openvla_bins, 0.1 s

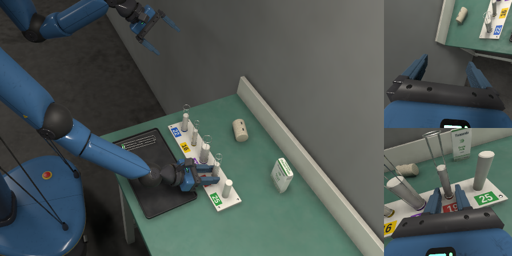R 69 154 1245, 87 5 48, 29 75 -60, 35. L -88 -301 1290, 69 50 52, -67 71 22, 94. Camera 1924, 8 -64 -76

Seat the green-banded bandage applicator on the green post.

123 127 125 128 128 128 95 128 128 128 128 128 128 255
